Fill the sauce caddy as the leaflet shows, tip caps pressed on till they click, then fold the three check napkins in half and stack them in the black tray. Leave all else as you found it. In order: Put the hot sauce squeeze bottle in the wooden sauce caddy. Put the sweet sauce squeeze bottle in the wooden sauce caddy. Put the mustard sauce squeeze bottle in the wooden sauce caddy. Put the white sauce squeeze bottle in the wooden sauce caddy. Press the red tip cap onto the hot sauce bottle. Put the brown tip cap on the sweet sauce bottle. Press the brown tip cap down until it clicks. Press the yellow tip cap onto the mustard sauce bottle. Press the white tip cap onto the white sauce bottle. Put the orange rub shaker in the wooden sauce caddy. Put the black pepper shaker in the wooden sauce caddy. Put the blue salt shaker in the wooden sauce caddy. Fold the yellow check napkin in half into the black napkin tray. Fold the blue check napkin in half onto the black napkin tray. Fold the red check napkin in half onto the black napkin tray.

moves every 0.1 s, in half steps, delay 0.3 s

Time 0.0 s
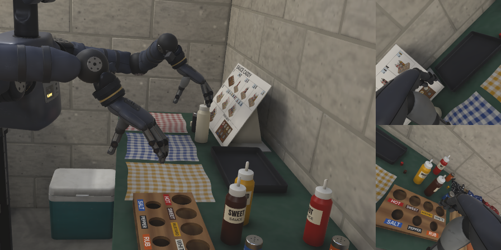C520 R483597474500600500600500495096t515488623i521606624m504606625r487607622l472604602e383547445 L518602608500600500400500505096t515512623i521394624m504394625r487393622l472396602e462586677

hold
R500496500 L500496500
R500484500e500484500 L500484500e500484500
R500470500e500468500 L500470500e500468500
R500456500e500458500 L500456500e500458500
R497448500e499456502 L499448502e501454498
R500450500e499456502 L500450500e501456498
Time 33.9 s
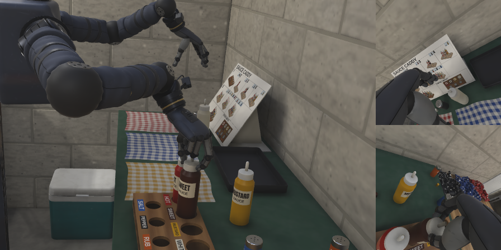C520 R516606486500600500586500449030t514523624i524566625m506569626r490543556l478542551e459549426 L514572629500600500406500467096t515512623i521394624m504394625r487393622l472396602e436556672

hold
R497502500
R497506500
R499510502
R499512502
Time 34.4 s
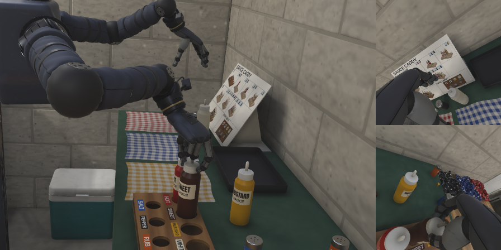C520 R516606486500600500586500449030t514523624i525566625m506569626r490543556l478542551e459549426 L514572629500600500406500467096t515512623i521394624m504394625r487393622l472396602e436556672

R499512502
R500510500
R500510500
R497510500
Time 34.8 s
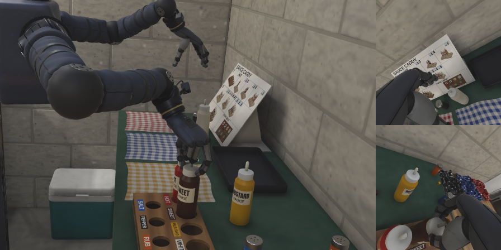C520 R516609486500600500586500449030t514523624i525566625m506569626r490543556l478542551e459550426 L514572629500600500406500467096t515512623i521394624m504394625r487393622l472396602e436556672

R497506500
R497506500
hold
hold
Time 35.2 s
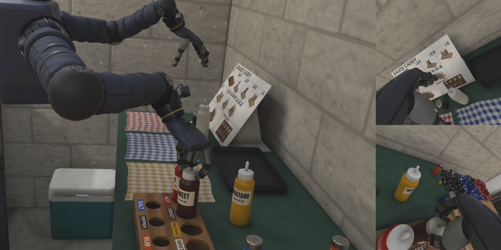C520 R516611486500600500586500449030t514523624i525566625m506569626r490543556l478542551e459551426 L514572630500600500406500467096t515512623i521394624m504394625r487393622l472396602e436556672

hold
R500502497
Rt503523493i497490497m500488495
R498502499t501508499i499497499m500496499
Rt500499500i500501500m500501500
Rt500498500i500502500m500502500
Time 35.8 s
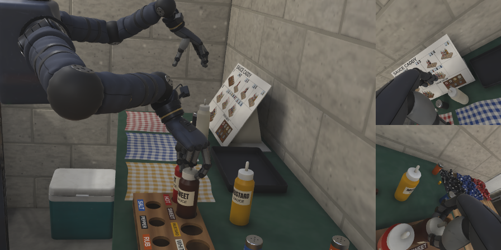C520 R515611486500600500586500449030t514523624i525566625m506569626r490543556l478542551e459551426 L513573630500600500406500467096t515512623i521394624m504394625r487393622l472396602e436556673

Rt500498500i500503500m500503500
Rt500497500i500504500m500504500
R500500500t500491500i500512500m500510500r500500503l501498502
Rt500493500m500508500r500499504l500499503
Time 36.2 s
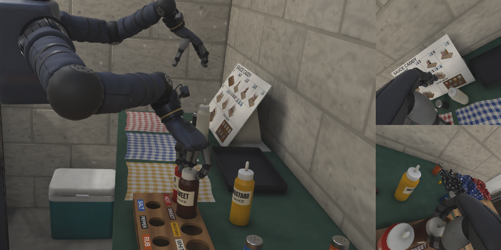C520 R515611486500600500586500449035t515520624i525569625m506571626r490543556l478542551e459551426 L513572630500600500406500467096t515512623i521394624m504394625r487393622l472396602e436556672

Rt500496500i499506500r500498507l501498506
Rr500499504l500499504
Rt500501500r500501503l500500503
Rr500500502l500500502
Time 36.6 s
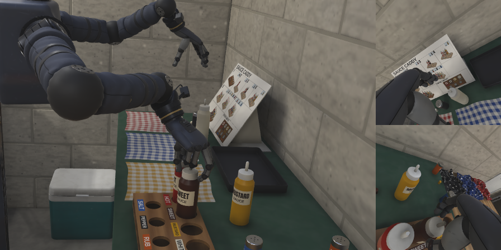C520 R515612486500600500586500449052t515513625i525580625m506580626r490542559l478540554e459551426 L514572629500600500406500467096t515512623i521394624m504394625r487393622l472396602e436556672

Rr500500502
hold
Rr500499501l501500501
R500498500t500498500i500502500m500502500
R500488500500498500500r500499501
R500478500500496500500i500502500
R500466500500494500500
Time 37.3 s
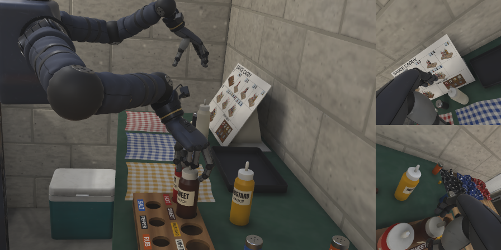C520 R515612486500600500586500449052t515513624i524580625m506581626r490541565l478539559e459551426 L514572629500600500406500467096t515512623i521394624m504394625r487393622l472396602e436556672

R500456500500492500500
R502450501500488500500
R508452503500486500500t500497500i500503500m500503500
R521462506500480500500
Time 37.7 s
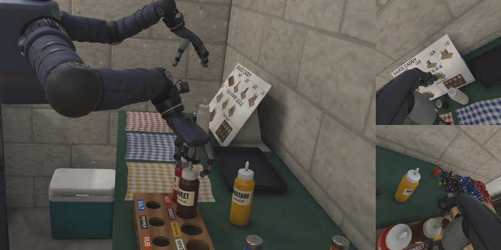C520 R515607486500600500587500451056t515512624i524582625m506582626r490540566l479539559e458549425 L514572629500600500406500467096t515512623i521394624m504394625r487393622l472396602e436556672

R533474510500472500500
R541488512500468500500
R547496514501468498500
R549500516501468498500
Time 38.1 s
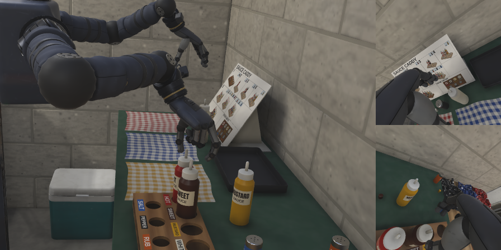C520 R518598486500600500592500461060t514510624i524584625m506585626r490540566l479539559e456545424 L513572630500600500406500467096t515512623i521394624m504394625r487393622l472396602e436556672

R547500514500468500500
R547500514500468500500
R549500516501468498500
R549500516501470498500e524510511
